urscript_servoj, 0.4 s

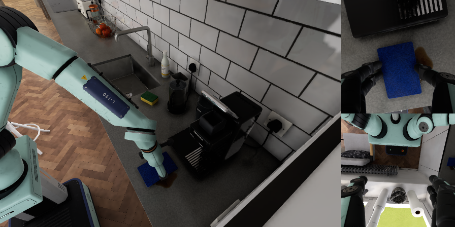R joints -52 25 8 55 -85 159 -105, 365 45 532, 0 0 -100, 0 100 0, 152, tips 0 -92 177, 15 90 178, -15 90 178. L joints 54 16 -1 109 -40 39 127, 321 698 25, 0 17 -99, 99 -15 -2, 81, tips 0 52 177, 15 -51 178, -15 -51 178. Torso joints 542. Camera 612 560 678, -57 38 -73, 55 83 1
servoj([-0.9002, 0.4350, 0.1350, 0.9621, -1.4781, 2.7753, -1.8382]) # right
rq_move(0) # right
set_thumb([0.000, -0.092, 0.177]) # right
set_index([0.015, 0.090, 0.178]) # right
set_middle([-0.015, 0.090, 0.178]) # right
servoj([0.9504, 0.2778, -0.0212, 1.8962, -0.6922, 0.6865, 2.2228]) # left
rq_move(120) # left
set_thumb([0.000, 0.052, 0.177]) # left
set_index([0.015, -0.051, 0.178]) # left
set_middle([-0.015, -0.051, 0.178]) # left
set_torso([0.542])

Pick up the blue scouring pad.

servoj([-0.8987, 0.4371, 0.1364, 0.9623, -1.4753, 2.7724, -1.8351]) # right
servoj([0.8123, 0.4274, 0.0028, 1.6758, -0.7779, 0.8513, 2.3239]) # left
rq_move(116) # left
set_thumb([0.000, 0.054, 0.178]) # left
set_middle([-0.015, -0.050, 0.178]) # left
